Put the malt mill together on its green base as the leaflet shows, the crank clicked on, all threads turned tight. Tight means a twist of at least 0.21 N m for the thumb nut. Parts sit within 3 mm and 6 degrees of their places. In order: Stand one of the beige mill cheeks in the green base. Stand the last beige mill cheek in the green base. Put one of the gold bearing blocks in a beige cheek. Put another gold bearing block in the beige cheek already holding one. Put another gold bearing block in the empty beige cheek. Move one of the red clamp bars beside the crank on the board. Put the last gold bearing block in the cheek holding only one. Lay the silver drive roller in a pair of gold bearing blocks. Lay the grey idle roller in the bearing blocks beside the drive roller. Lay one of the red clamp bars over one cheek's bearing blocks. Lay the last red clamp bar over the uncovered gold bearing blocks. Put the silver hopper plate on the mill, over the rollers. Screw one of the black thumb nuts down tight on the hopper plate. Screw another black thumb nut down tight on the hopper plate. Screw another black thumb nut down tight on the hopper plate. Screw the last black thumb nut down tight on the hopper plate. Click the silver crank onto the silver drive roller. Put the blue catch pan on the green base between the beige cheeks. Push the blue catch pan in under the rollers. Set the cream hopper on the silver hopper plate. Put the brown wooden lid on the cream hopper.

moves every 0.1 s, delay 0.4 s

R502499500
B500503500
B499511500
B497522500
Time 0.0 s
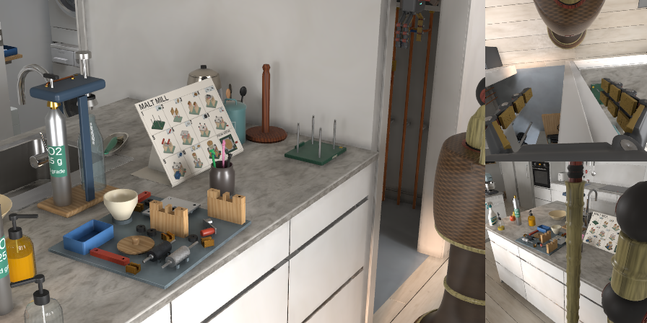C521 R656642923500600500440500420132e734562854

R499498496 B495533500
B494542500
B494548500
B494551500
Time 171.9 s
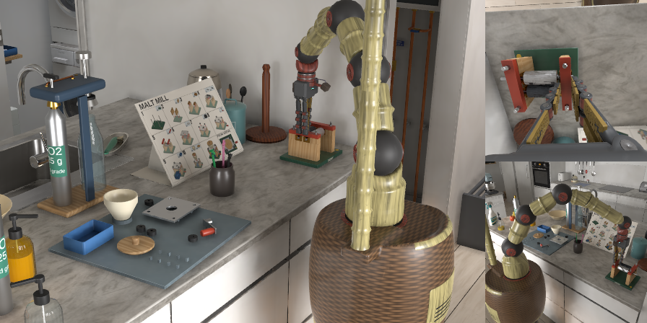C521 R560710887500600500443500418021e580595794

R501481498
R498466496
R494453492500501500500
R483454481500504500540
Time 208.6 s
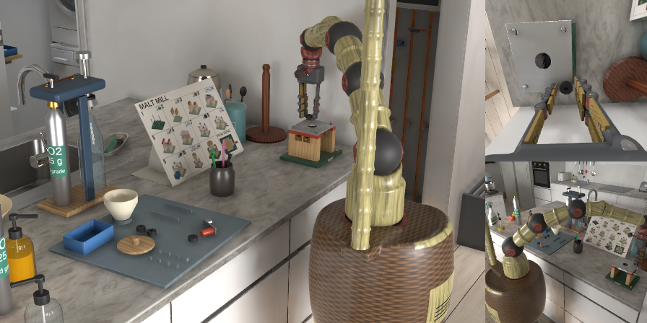C521 R566705916500600500418500557036e582614814

R500498498500440501500
R501498498500440501500
R501498498501440500500
R500498498501440500500
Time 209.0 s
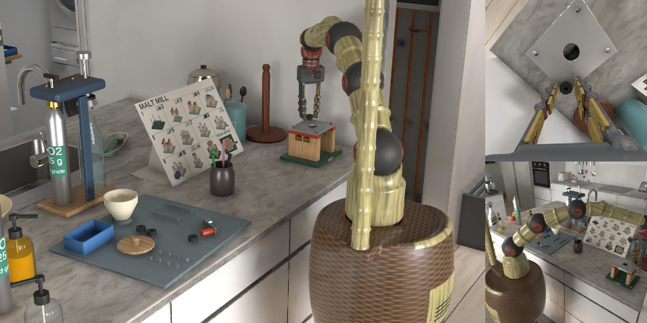C521 R566705916500600500407500462036e582614814

R500497498500440500500
R500497499500440500500
R500498499500440500500
R500499498500440501500
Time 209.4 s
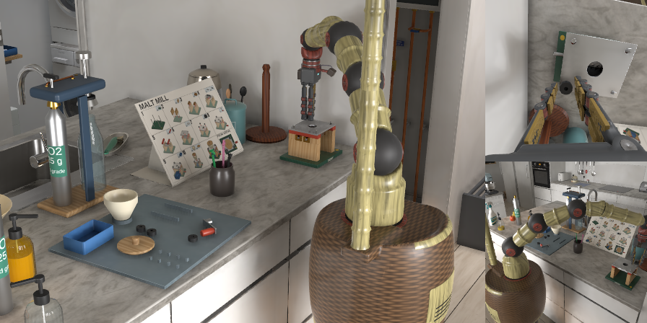C521 R566705916500600500471500404036e582614814

R500498498500440501484
R501498498500440500500
R501498498501444500500
R500498497500465500500
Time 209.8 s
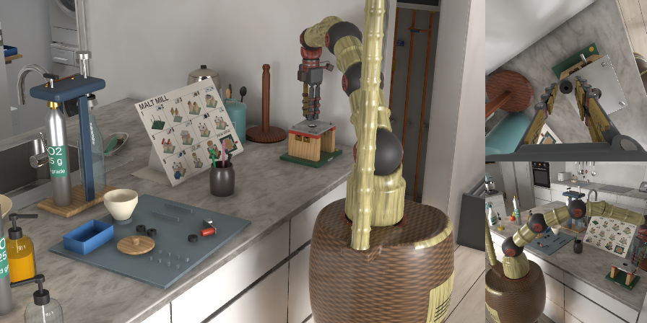C521 R566705916500600500556500417036e582615814

R500497498500487500500
hold
hold
R501498498500525500500
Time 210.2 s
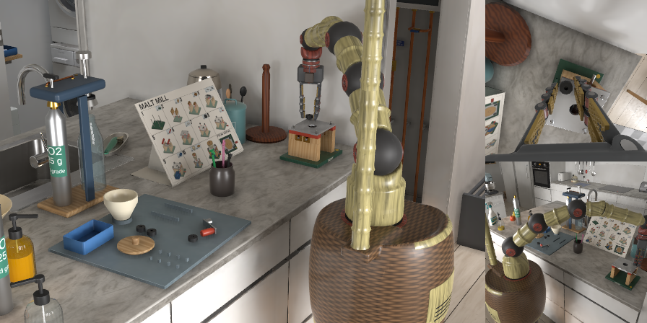C521 R566705916500600500599500485032e582614814

R501498498501550500491
R501498498501560500500
R501498498500560500500
R501498498500560500500
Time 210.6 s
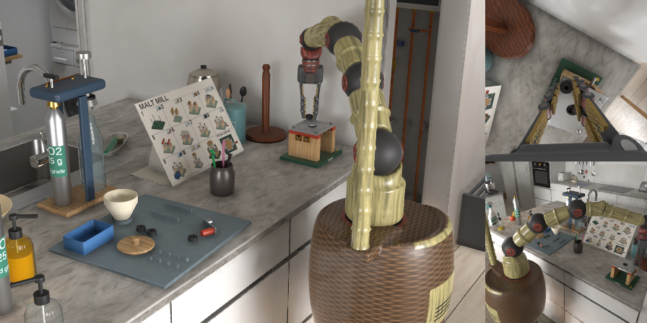C521 R566705916500600500599499486026e582615814

R501498498500560500500
R501498498500560500500
R501498497500560500500
R501498497500560500500
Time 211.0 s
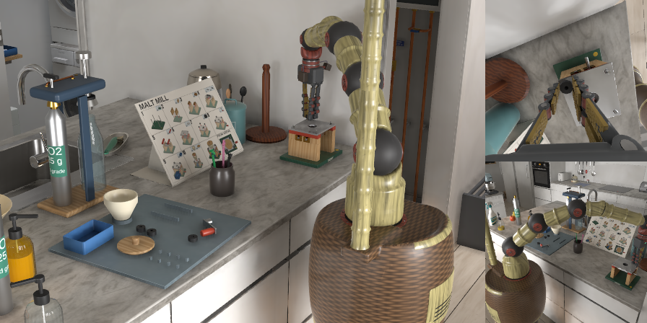C521 R566705916500600500553500415026e582614814

R501498497499560500500
R501497497499560500500
R501498497500560499500
R500498497500560500500
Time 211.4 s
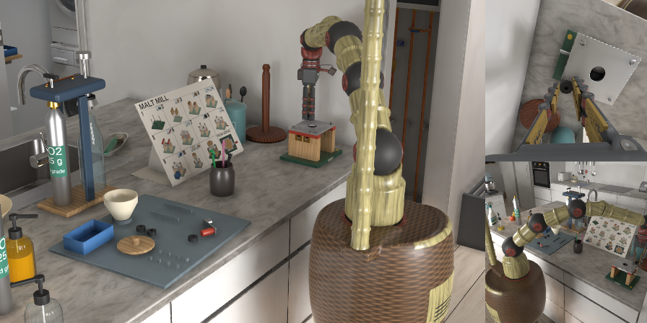C521 R566705916500600500468500405026e582614813

R500498497499560500500
R500498497499560500500
R500498497500560500500
R500498497500560500500
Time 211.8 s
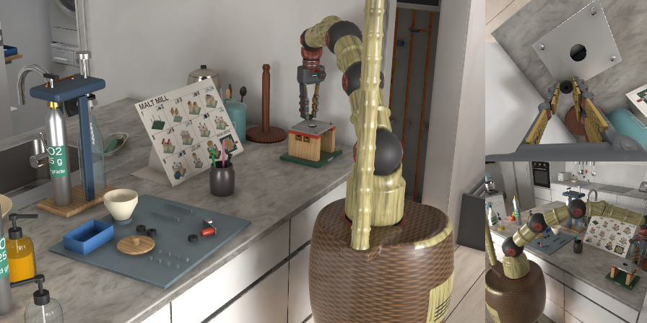C521 R566705916500600501406500465026e582614813

R500498497500560500500
R499498497500560500500
R499498498500560500500
R499498498499560500500
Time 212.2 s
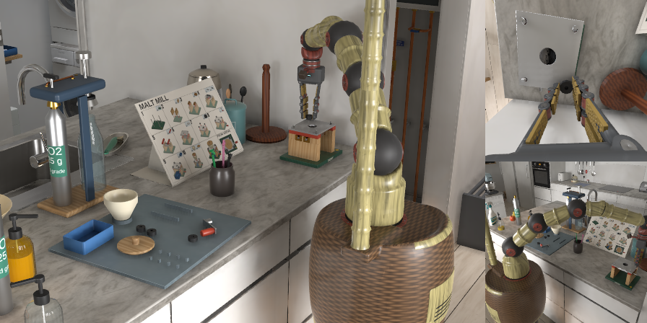C521 R566705916500600500414500551026e582614813

R499498498500560500500
R500498498500560500500
R500498499499560500500
R500498499500560500500
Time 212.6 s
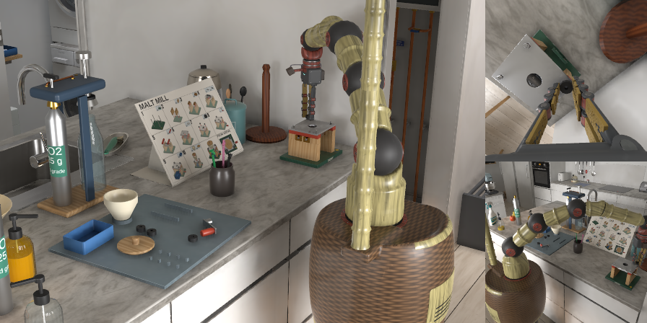C521 R566705916500600500485500599026e582614813

R500497499500556500510
R500497499500535500509
R500497499500513500500
hold
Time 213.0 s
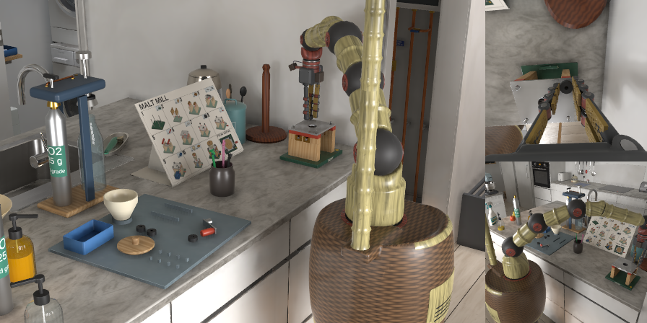C521 R566705916500600500567500574026e582614813

hold
hold
R501499497500496500500
R501498497500475500500
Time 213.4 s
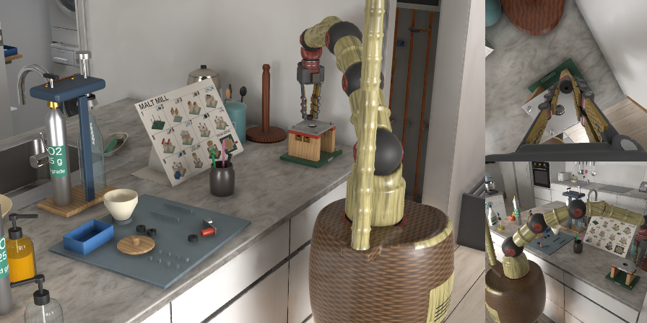C521 R566705916500600500592500539028e582614814

R500498498500453500500
R500498499500442500500
R500498498500440501500
R500498498500440501500
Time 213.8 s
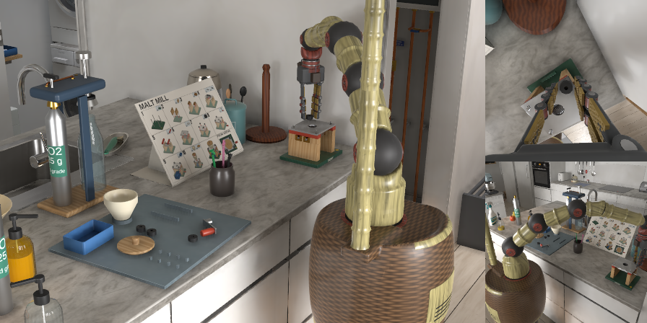C521 R566705916500600500589500545035e582614814

R501498498500440500500
R501498498500440500500
R500498498500440501500
R500498498500440501500
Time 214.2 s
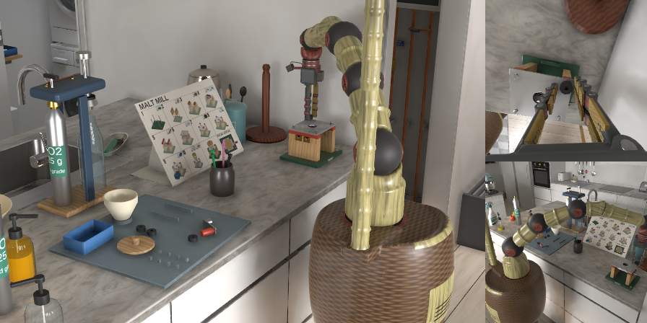C521 R566705916500600500536500593035e582614814

R500498498501440500500
R500498498501441500500
R500497498500441500500
R501497498500440500500
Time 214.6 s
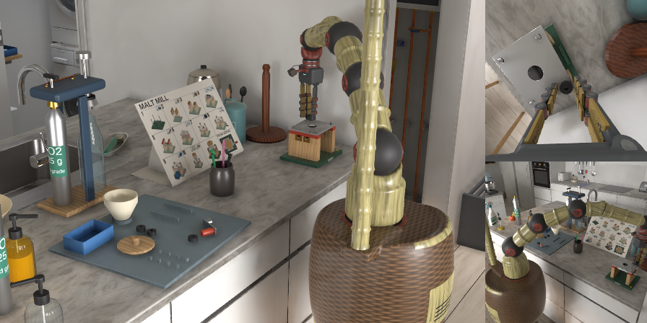C521 R566705916500600500441500581035e582614814

R501498499500440500500
R501498498500440500500
R500498498500440500500
R500498498500440500500
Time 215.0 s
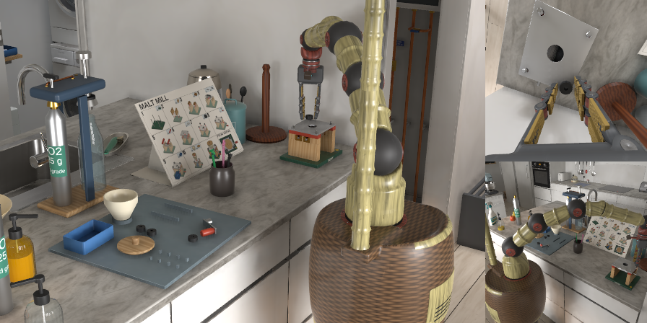C521 R566705916500600500400500506035e582614814

R500498498500440500500
R500498498500440501500
R500498498500440501500
R501498498500440500500
